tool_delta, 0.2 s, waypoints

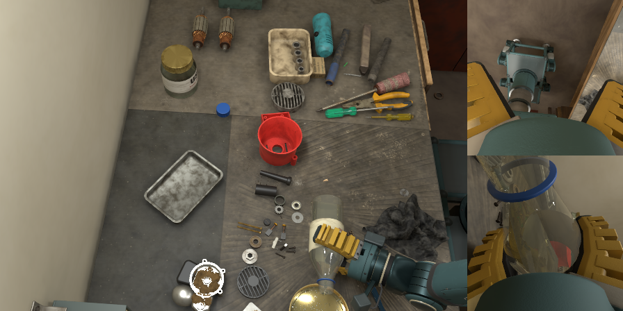R 167 841 276, -88 20 43, -13 -98 18, 58. L 650 612 -1, 0 100 0, -100 0 7, 87. Camera 921, 0 87 49, 100 0 0

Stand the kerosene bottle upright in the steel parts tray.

R501514497505499516493 L500500500500500500501
